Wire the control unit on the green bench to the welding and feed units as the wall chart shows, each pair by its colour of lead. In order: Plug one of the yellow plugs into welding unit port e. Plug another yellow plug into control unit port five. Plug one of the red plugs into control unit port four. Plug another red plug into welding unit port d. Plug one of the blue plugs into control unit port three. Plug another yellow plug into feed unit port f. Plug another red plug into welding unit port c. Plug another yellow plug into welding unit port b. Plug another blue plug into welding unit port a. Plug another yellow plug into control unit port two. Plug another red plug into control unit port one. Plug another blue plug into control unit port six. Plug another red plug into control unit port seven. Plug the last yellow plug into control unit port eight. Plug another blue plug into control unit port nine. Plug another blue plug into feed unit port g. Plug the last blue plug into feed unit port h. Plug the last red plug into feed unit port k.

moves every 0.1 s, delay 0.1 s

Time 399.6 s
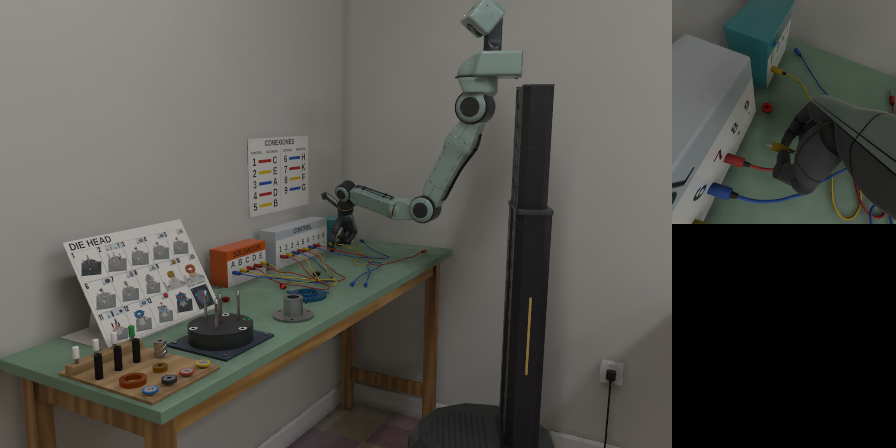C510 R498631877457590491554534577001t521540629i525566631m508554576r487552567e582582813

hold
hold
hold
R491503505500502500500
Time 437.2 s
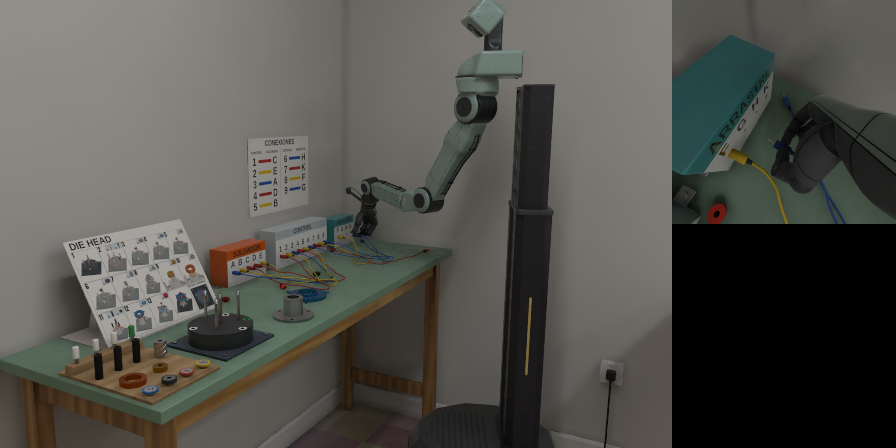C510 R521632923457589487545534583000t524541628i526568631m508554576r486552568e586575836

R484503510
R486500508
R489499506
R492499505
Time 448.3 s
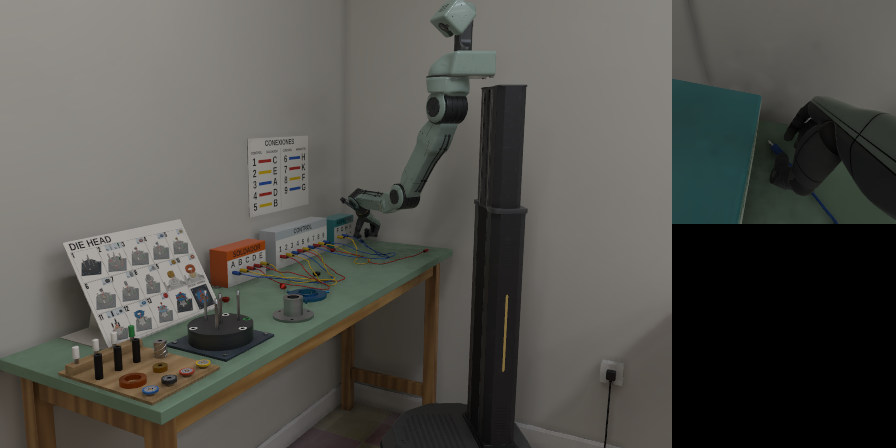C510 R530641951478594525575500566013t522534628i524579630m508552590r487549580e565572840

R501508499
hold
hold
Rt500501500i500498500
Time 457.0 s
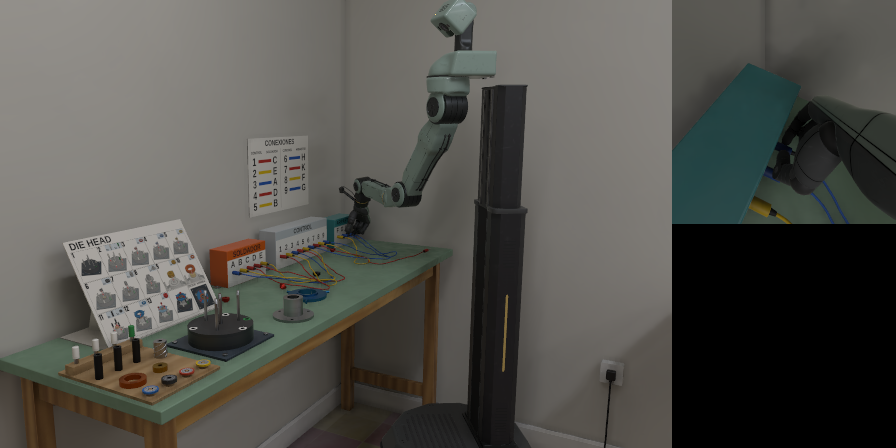C510 R515633939457589487546534582008t522537629i524575631m508553578r487550569e568572842

R501498499t500500499i500500499m500500507
R507488496t500503499m500500506r500500505
R513479492i500499500m500499505
R517476490r500500502
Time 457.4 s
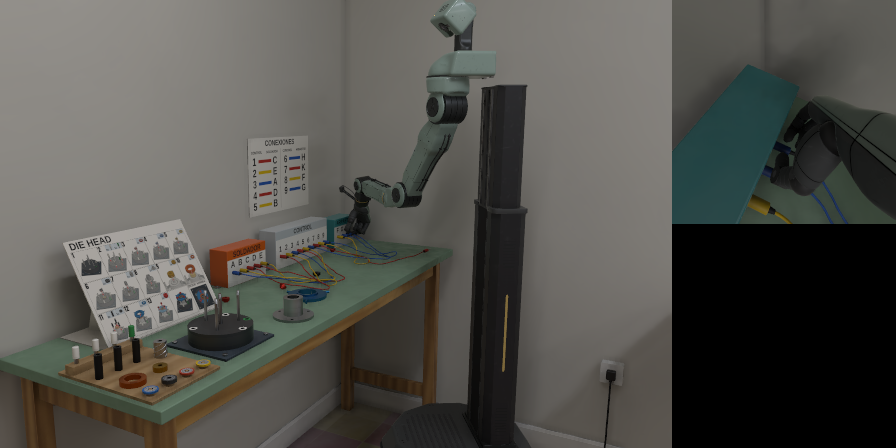C510 R516629938457589487546534582010t522535628i523577630m508553587r487549578e569574840

R518479490m500500502r500500501
R511488493
hold
R500500500
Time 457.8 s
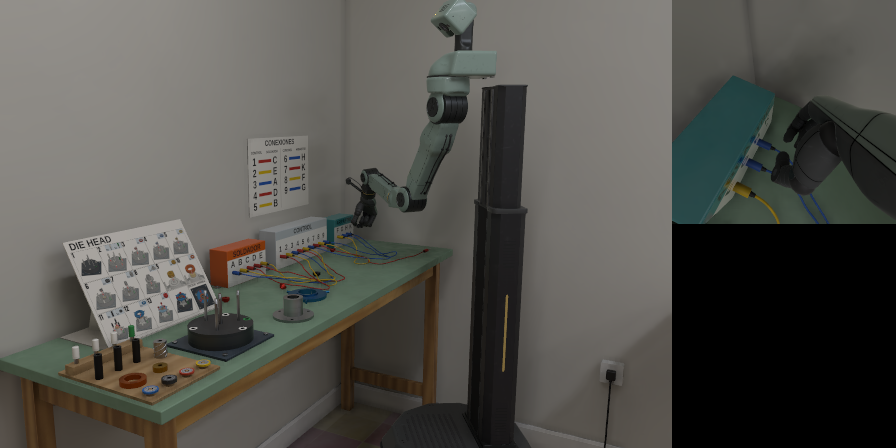C510 R522622934457589487546534582009t522536628i523577631m508553589r487549579e572577837

hold
hold
hold
hold
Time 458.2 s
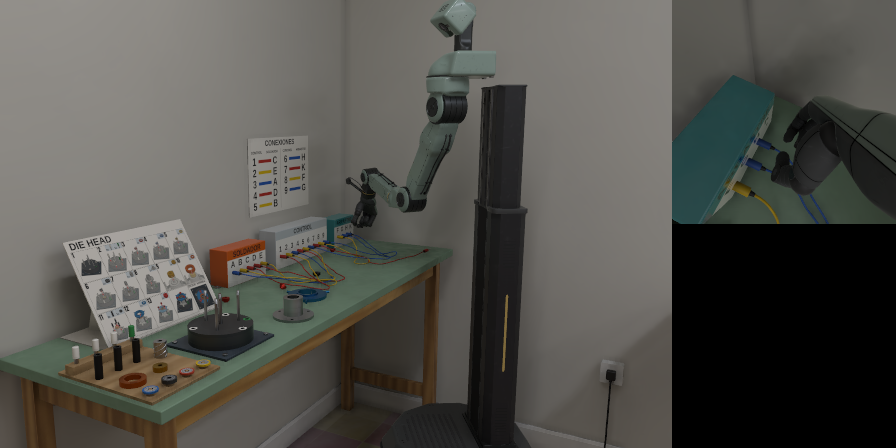C510 R522622934457589487546534582009t522536628i523577631m508553589r487549579e572577837

R512500493501501500500t501497500i500503500
R524501486501503500500
R534501479501509500500t500497500
R539500475502515499500
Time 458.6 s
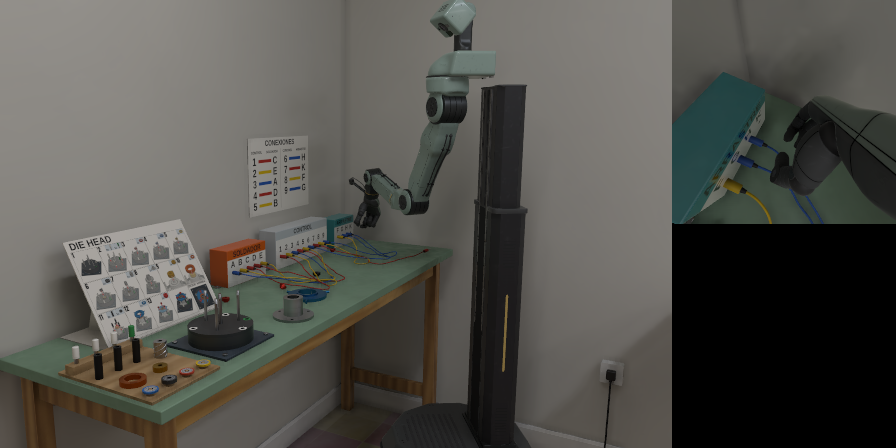C510 R529622930456589490549533581013t523534628i523579631m508553590r487549579e577581830

R538501475502517498500
R534501478502518498500
R532501480502518498500
R530502481502518497500
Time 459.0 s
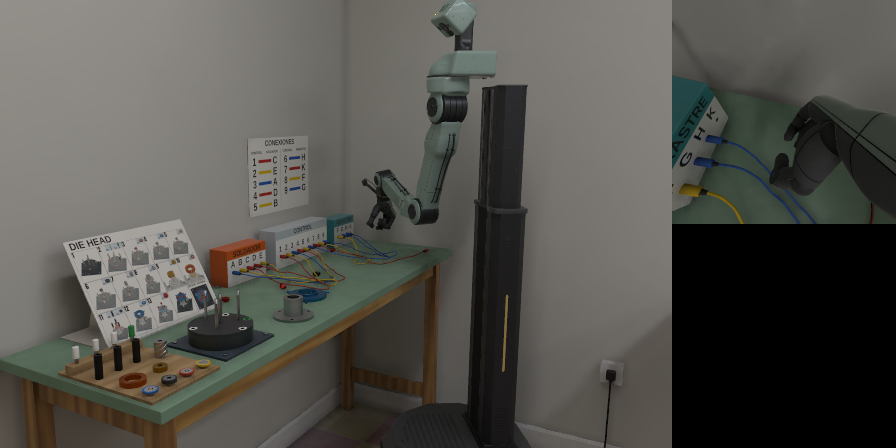C510 R546622920457590504569529566014t522533628i523580631m508553590r487549579e583587817

R529501481502518497500
R528501481501518497500
R527501482501518497500
R526501483501518497500
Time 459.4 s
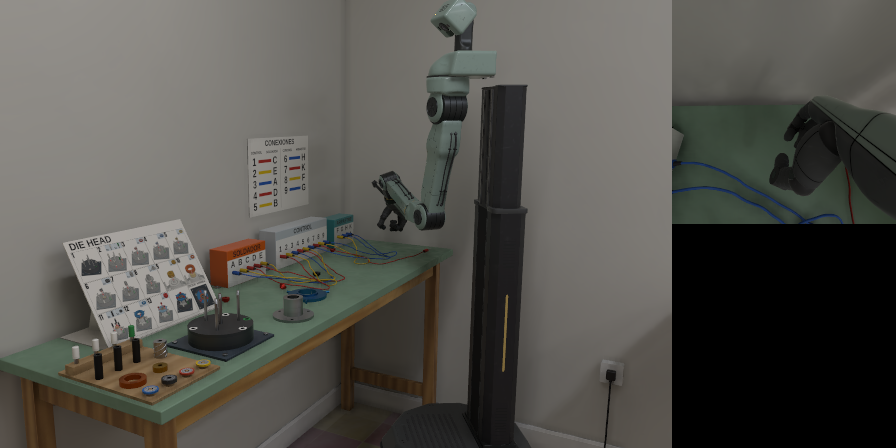C510 R559623913464591518585525546014t522533628i523580631m508553590r487549579e587590808

R527501483501518497500
R528501482501518497500
R529502481501518496500
R529502482501518496500
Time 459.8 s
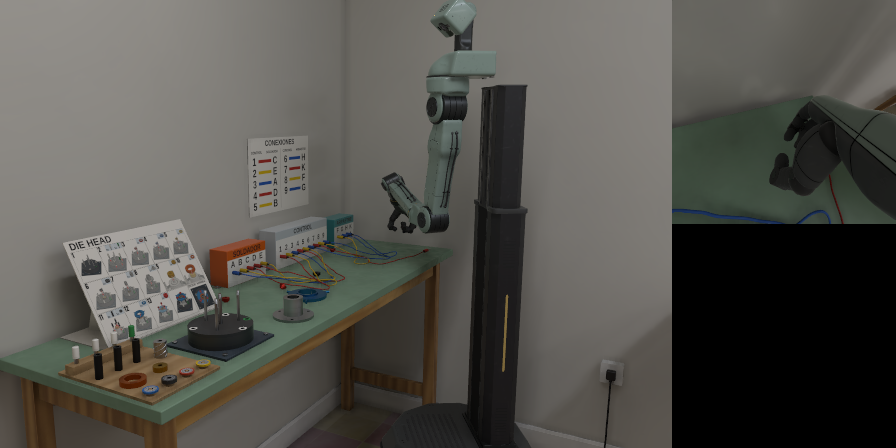C510 R571623905474592529596521521014t522533628i523580631m508553590r487549579e589591802

R531502481501518497500
R533504479500518497500
R533507479500517497500
R532509481500514497500
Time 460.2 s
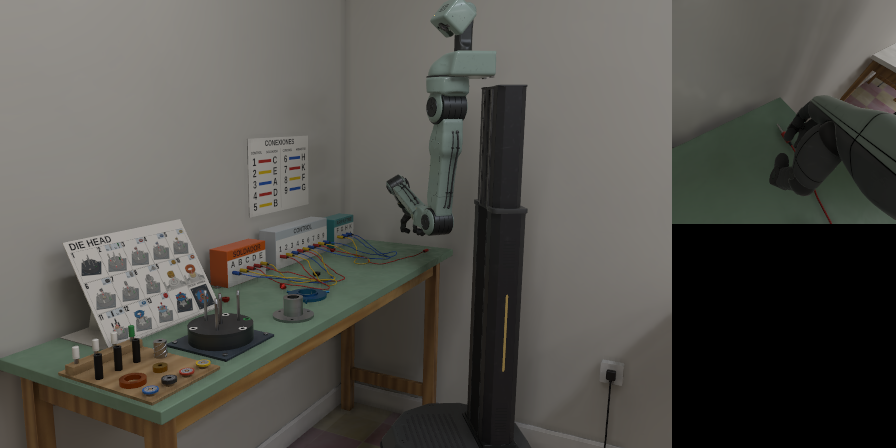C510 R586624897486592536598517495014t522533628i523580631m508553590r487549579e592592796

R523514486499509498500
R513518492
R505513497499501499500
hold
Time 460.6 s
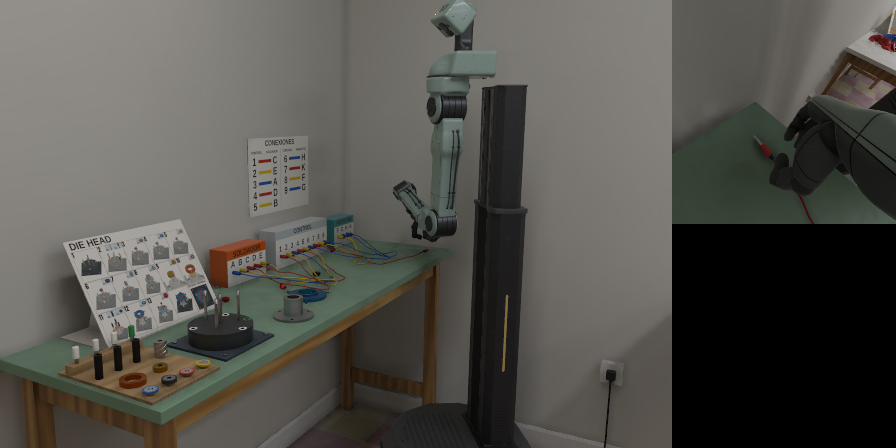C510 R595631891492593536598515484014t522533628i523580631m508553590r487549579e594592792

hold
hold
hold
R501507509499501495500
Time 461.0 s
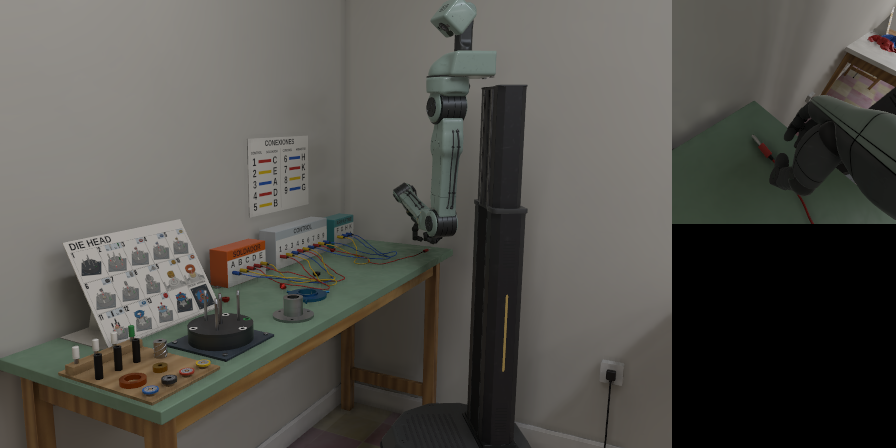C510 R595631891493593536598514483014t522533628i523580631m508553590r487549579e594592792

R502515517499501490500
R501520518499500491500
R500522513499500493500
R501520506
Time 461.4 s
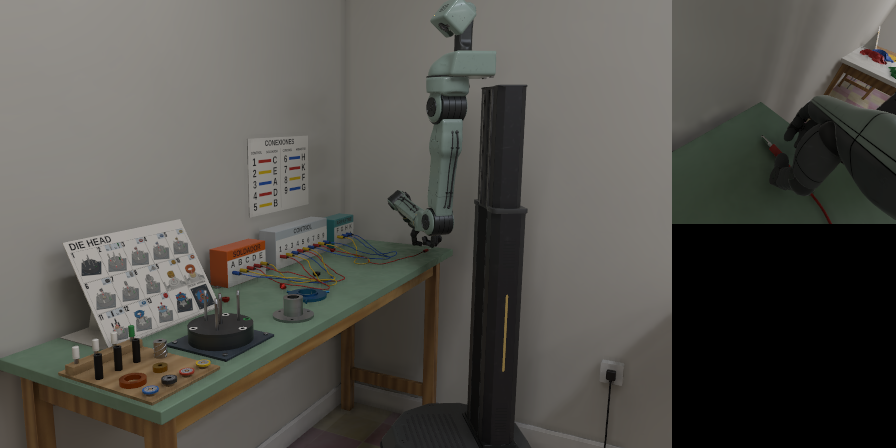C510 R596639898505594534598501482014t522533628i523580631m508553590r487549579e591591799

R500515502500500499500
R500508500
R500502500
hold
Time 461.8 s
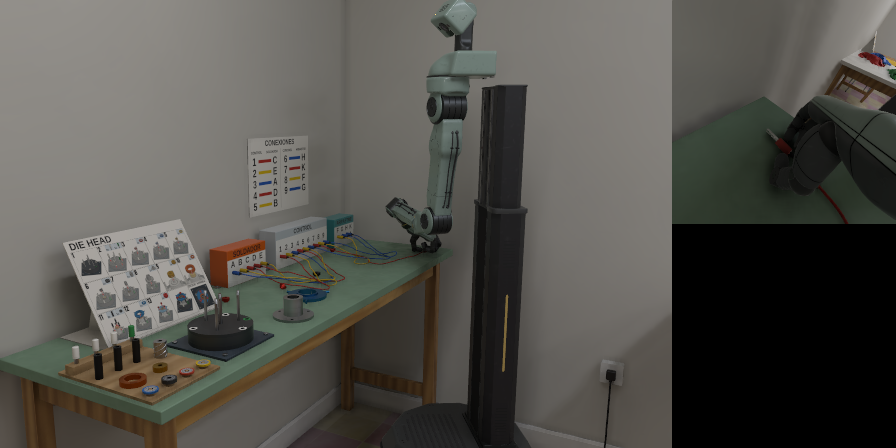C510 R596644899506594534598500482014t522533628i523580631m508553590r487549579e591591800

hold
Rt500501500i500498500
Rt500505500i500495500
hold
Ri501495500
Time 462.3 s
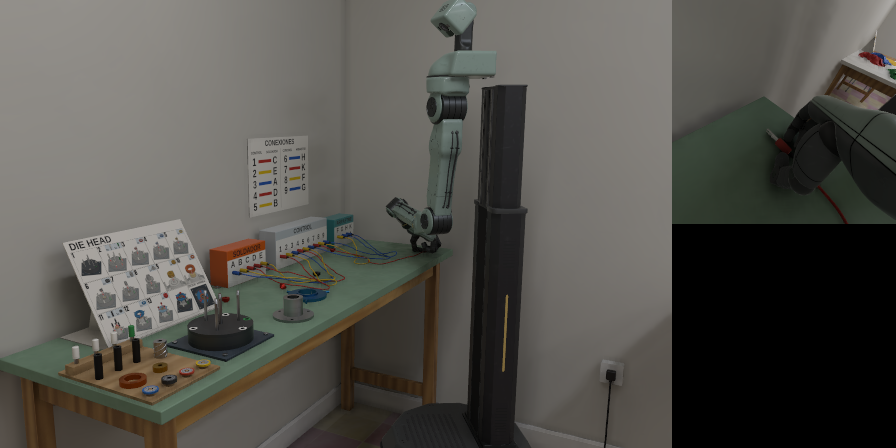C510 R596644899506594534598500482008t522537628i524576631m508553590r487549579e591591800

Ri501495500
Rt500501500i501495500
Rt500502500i500495500
Rt500500499i500499499
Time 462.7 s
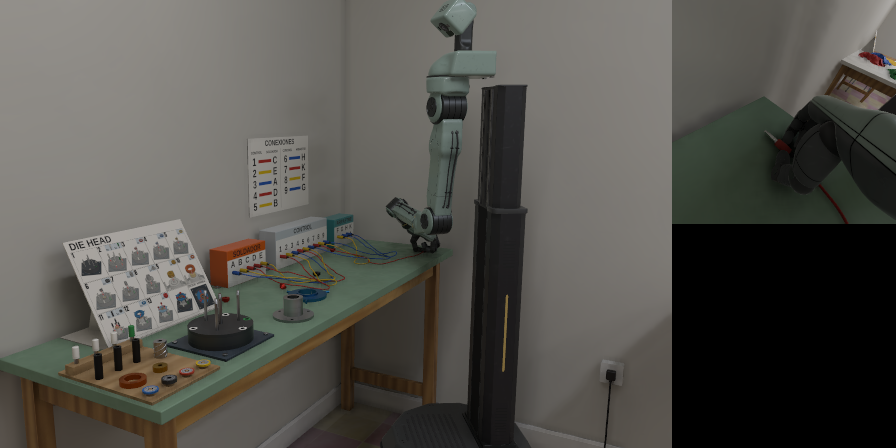C510 R596644899506594534598500482004t522538629i524570631m508553590r487549579e591591800

Rt501503498i501497497m500500497r500500498
Rt501506497i501494496m500499496r500500496
Rt501506497i501494497
Rt501507498i501493498m500500496r500500497
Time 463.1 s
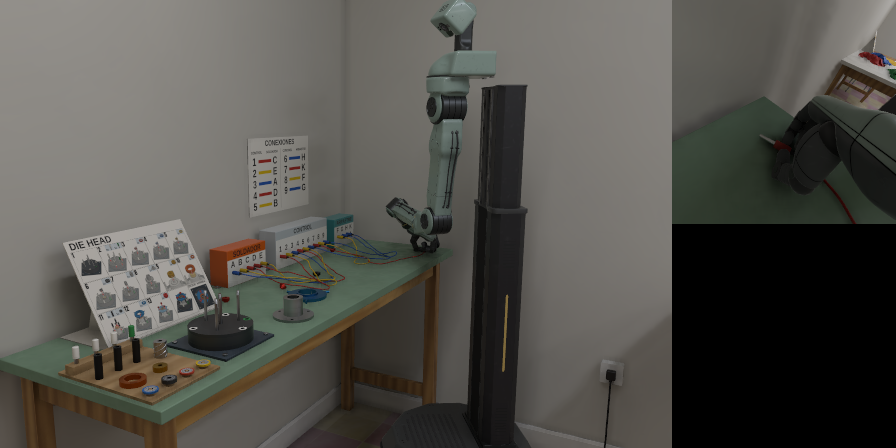C510 R596644899506594534598500482000t523540627i525568629m508552586r487549576e591591800

Rm500500496r500500497
Rt501507498m500500496r500500497
Rt501508497i501493497m500500496r500501497
R500498500i501492497m500500496r500501497
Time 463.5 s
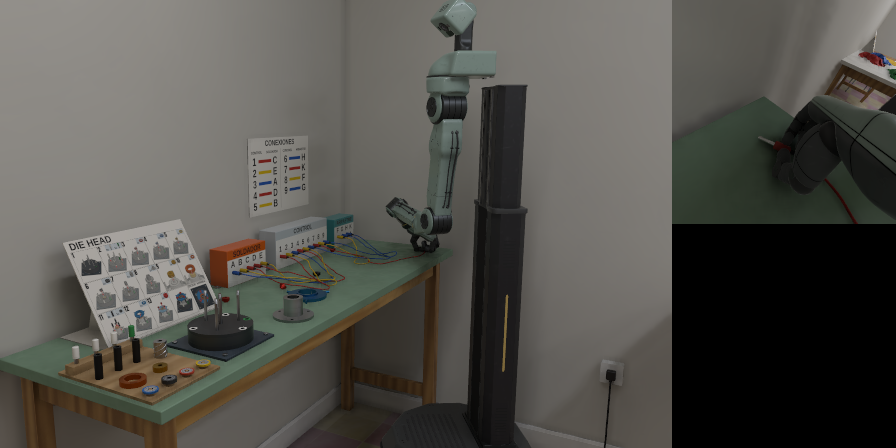C510 R596643899506594534598500482000t522541627i525567630m508552581r487549572e591591800

R500486498m500500496r500501497
R498472498500499500500
R491460499500494502500m500501498r500501497
R484453500500489503500
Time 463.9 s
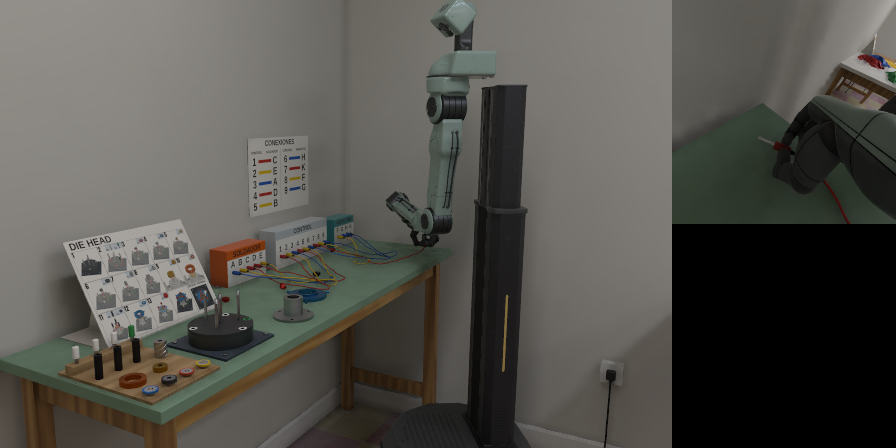C510 R595632898504594534599501486000t522541628i525567631m508553577r487550569e591591799

R480454502500485504500
R478459505500483505500
R476467510499482505500
R474474515499481505500
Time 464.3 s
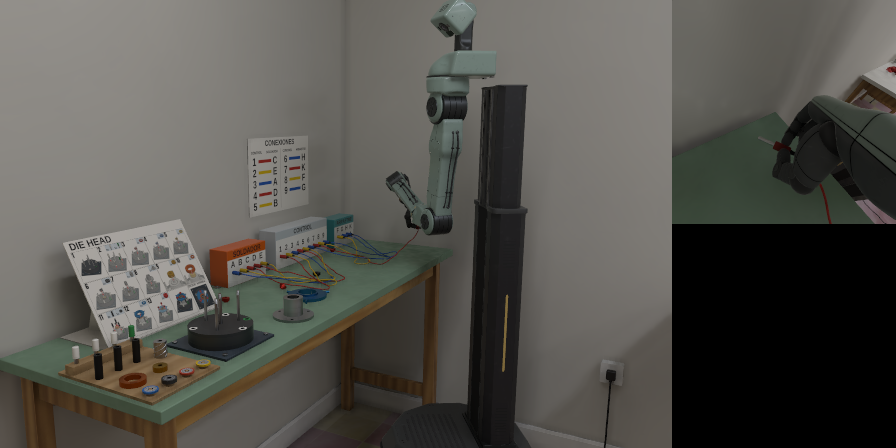C510 R584614900489594532599508511000t522541628i525567631m508553576r487551567e590591800

R473482519499481505500
R472488523498482505500
R473495524498482505500
R473500525498482505500
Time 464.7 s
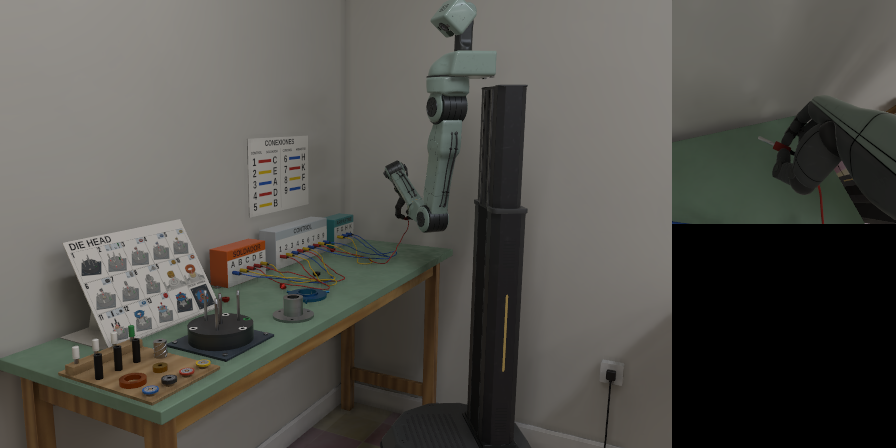C510 R571609909474594524591515538000t522541628i525567631m508553576r487551567e587590808

R474503526497482505500
R474505526497482505500
R473508526498482504500
R472510526497483504500
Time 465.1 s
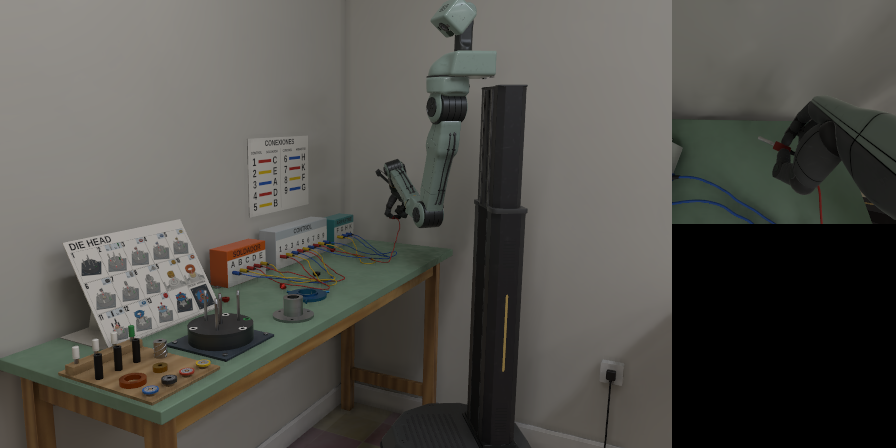C510 R559611920464592511576523560000t522541628i525567631m508553576r487551567e585587818

R471513526497483504500
R470518526497482504500
R469523526496483503500
R469526525496484503500
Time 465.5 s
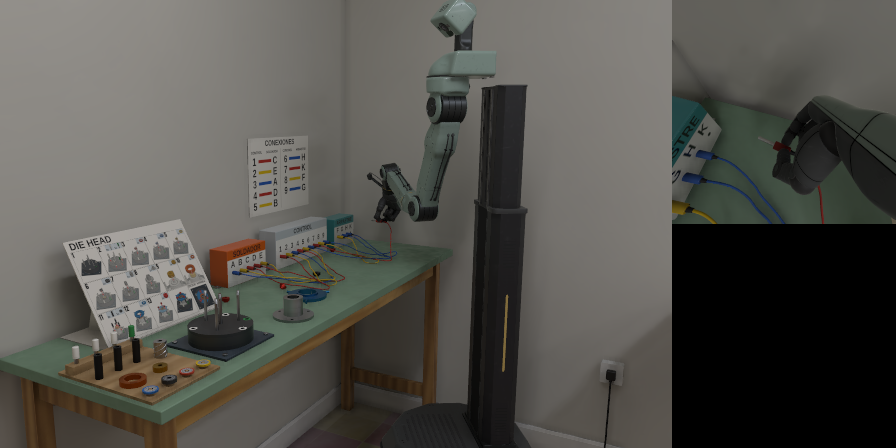C510 R545619931458591494556531577000t522541628i525567631m508553576r487551567e581582830

R472526520498488502500
R476525516499493501500
R482521511500497501500
R488517507
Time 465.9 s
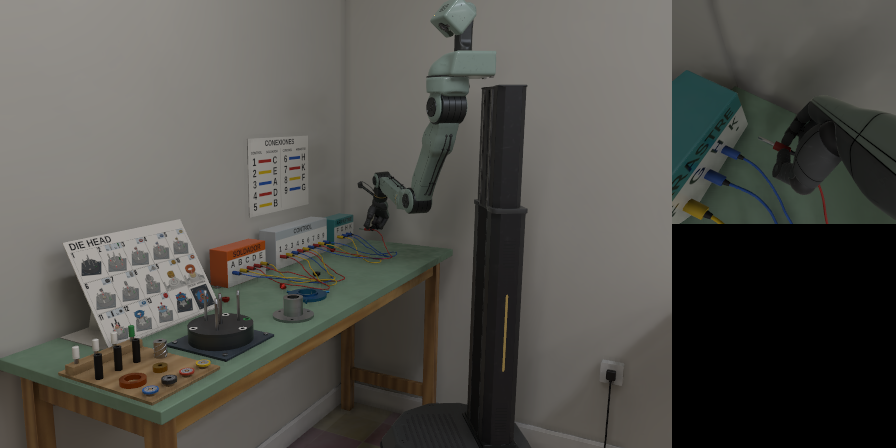C510 R534629938458590485545535583000t522541628i525567631m508553576r487551567e577577839

R494510503
hold
hold
hold
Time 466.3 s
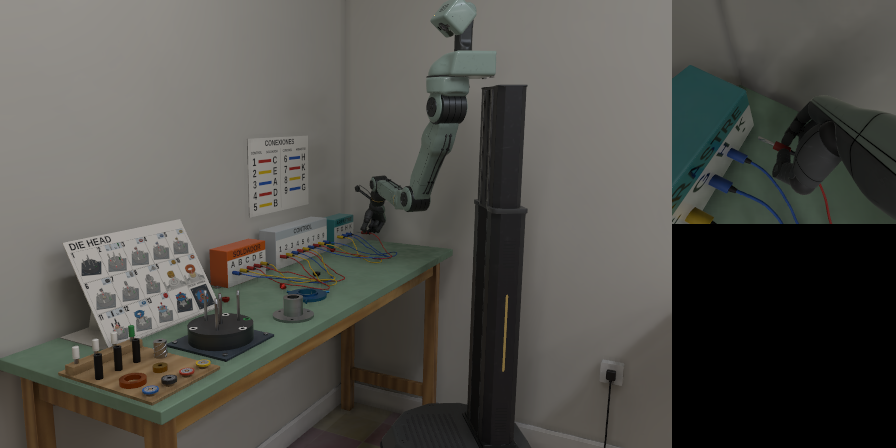C510 R533631939457589486545534582000t522541628i525567631m508553576r487551567e576576839

hold
R493503505500500501500
R487505509501500502500
R487504508
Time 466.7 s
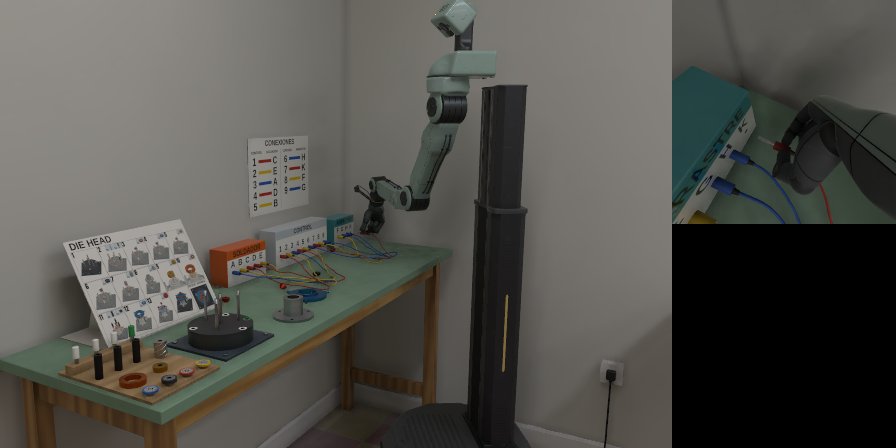C510 R530633941456589487545534583000t522541628i525567631m508553576r487551567e575575841

R490501506501500501500
R493499504
R496499502
R497499502
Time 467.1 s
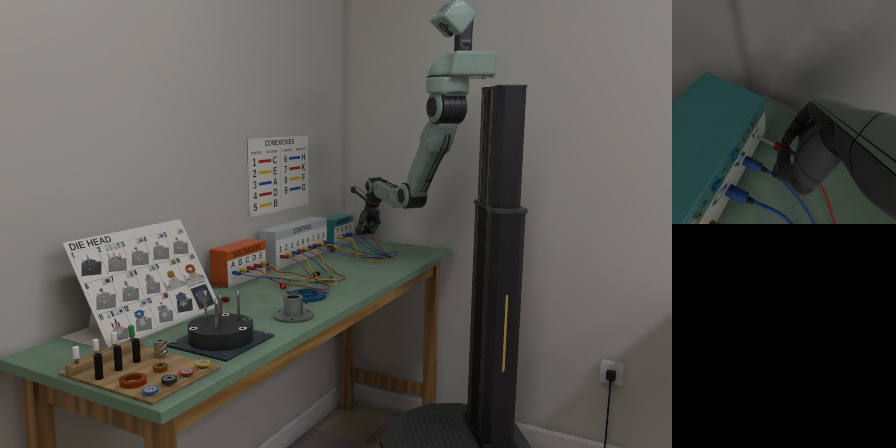C510 R526633943455589487544534583000t522541628i525567631m508553576r487551567e573573843

R496500503
R497500502
hold
hold
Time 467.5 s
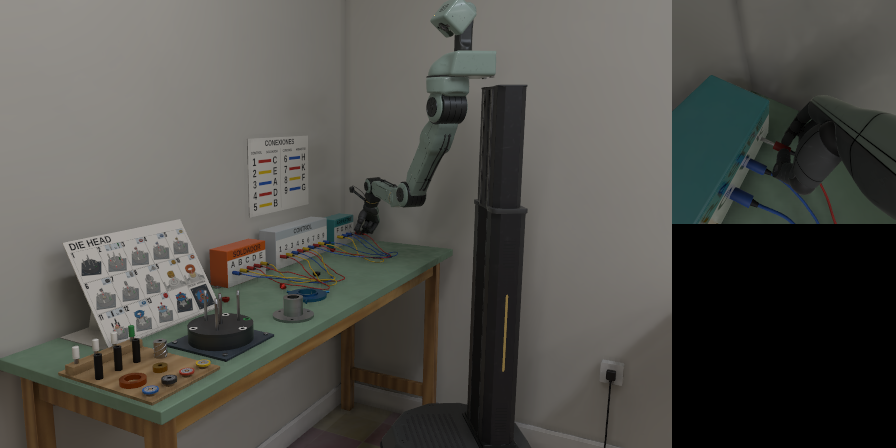C510 R525633944455589487544534583000t522541628i525567631m508553576r487551567e573573844

hold
hold
R497500502t502514494i503486492r500501501
R493500503t504523488i505479485m500500501
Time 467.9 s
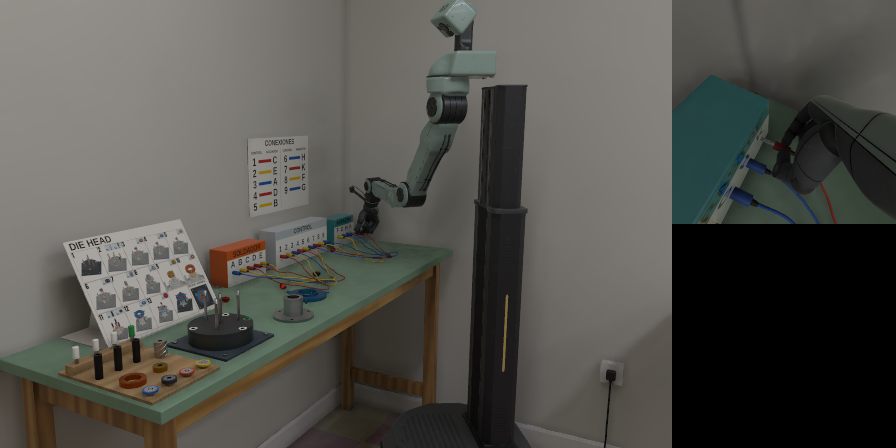C510 R525633944455589487544534583000t522541628i525567631m508553576r487551568e572572844

R492499504t504525486i505477483m500501500
R492499505t504526486i505476483
R490498506i506476483r500500499
R489499505m500500499
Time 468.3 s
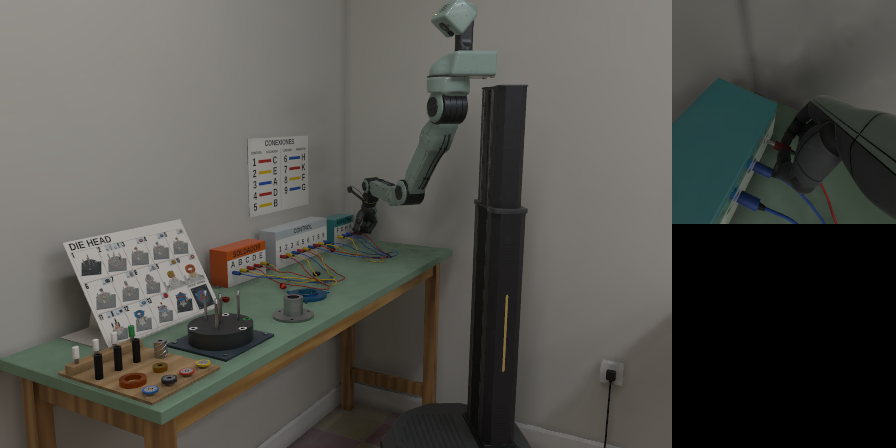C510 R523633946456589487544534583000t521542628i525567631m508554576r487552568e571570846

R488498506
R485498508
R484498509
R483498509
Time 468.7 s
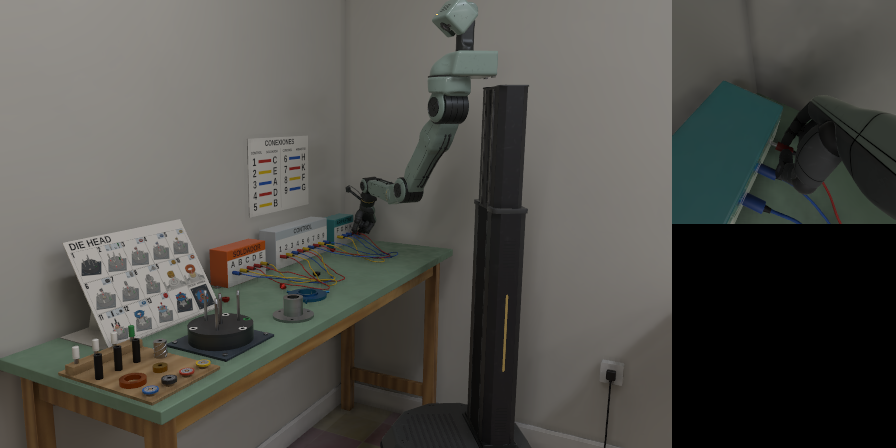C510 R521633947455589487545535582000t518543628i524567631m508554576r487552567e569568848

R484499508
R491499505
hold
R492499504
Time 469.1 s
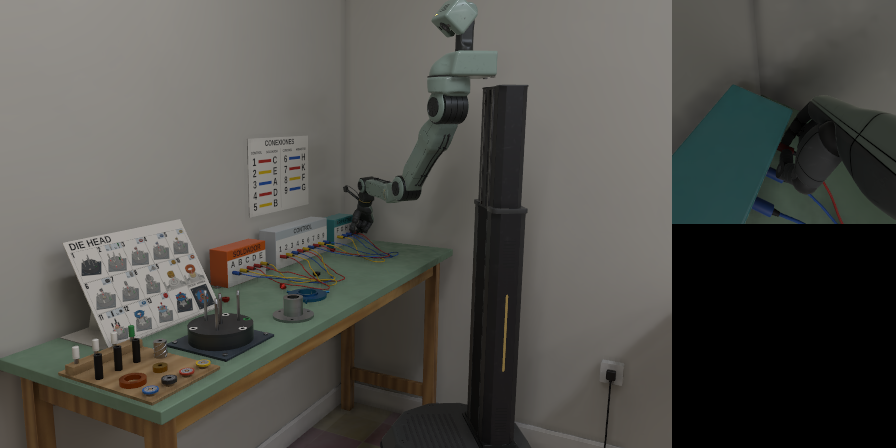C510 R519633948455589487545534582000t518543628i524567631m508554576r487552567e568567849

R493499504
R496500503
R499500501
R501500500
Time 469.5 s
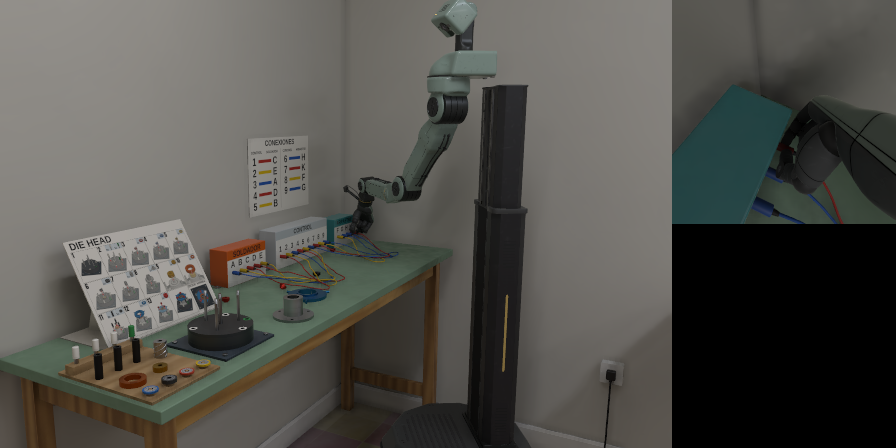C510 R519633948455589488545534583000t519543628i524567631m508554576r487552567e568568849

R502500499
hold
R502500499
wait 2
R501500500
R500500501t504519489i504480487
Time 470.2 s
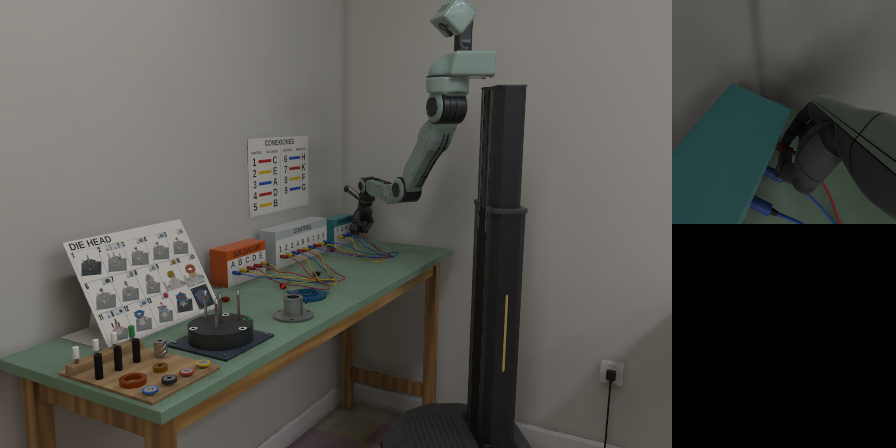C510 R519633947456589487544534583000t520543628i524567631m508554576r487552567e569568848

R499500501t501507497i501493496
Rt500499500i500501500
hold
Ri500501500
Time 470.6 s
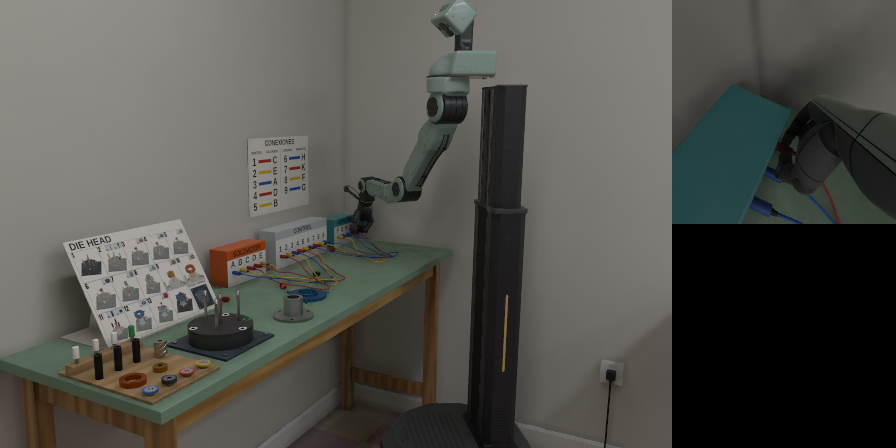C510 R519632948455589487544534583001t519541628i524568631m508554576r487552567e569568849

Rt501500500i500501500
Rt501498500i500503500
Rt502494500i499509499m500499504r500499503
Rt503493500i499508499m500499507r500499506
Ri499504499m500500507r500499506
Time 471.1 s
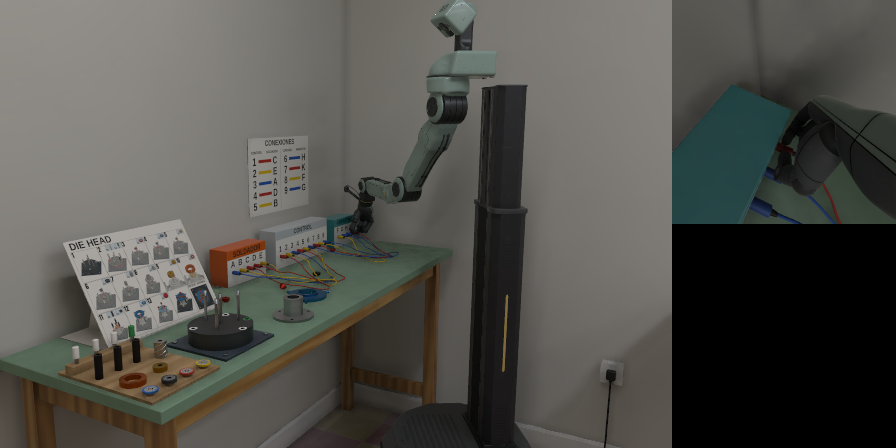C510 R519633948455589487544534583008t520536628i524574631m508553578r487551569e569568849

R501498499t501500501m500500507r500499507
R507488495t500503501m500500506r500499506
R513479492m499499505r500498505
R517476490
